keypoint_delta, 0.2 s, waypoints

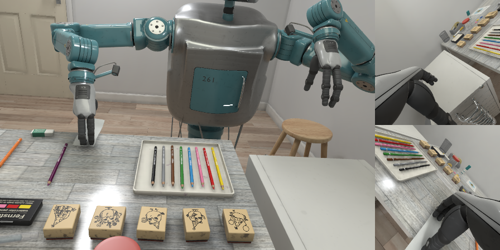R -227 363 662, -1 100 10, 19 10 -98, 59, tips 9 -7 124, 21 66 126, 4 67 125. L 363 214 714, 0 100 0, -5 0 100, 96, tips 15 12 123, 21 -106 124, 4 -106 125. Camera 380, 4 42 91, 100 -9 0

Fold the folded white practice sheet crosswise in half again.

R500504500498498508501501496t499494499i500501501m500502501 L500500500
